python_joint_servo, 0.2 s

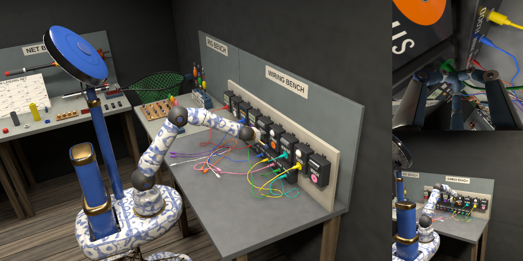R joints -4 32 -17 90 79 50 136, 703 71 985, 59 57 -57, -81 42 -42, 0, tips 0 -7 130, 8 3 134, -8 2 135. Torso joints 438. Base. Camera -94 -1289 1930, 28 83 -49, 92 -37 -10
arm.servo_j([-0.061, 0.564, -0.289, 1.576, 1.380, 0.866, 2.365])
arm.gripper.move(0.000)
arm.move_thumb(0.000, -0.007, 0.130)
arm.move_index(0.008, 0.003, 0.134)
arm.move_middle(-0.008, 0.002, 0.135)
torso.move(0.438)
base.move(0.000, 0.000, 0.000)

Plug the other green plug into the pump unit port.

arm.servo_j([-0.058, 0.566, -0.283, 1.580, 1.394, 0.866, 2.354])
arm.gripper.move(0.006)
arm.move_thumb(0.000, 0.001, 0.124)
arm.move_index(-0.014, -0.007, 0.115)
arm.move_middle(0.015, -0.009, 0.115)
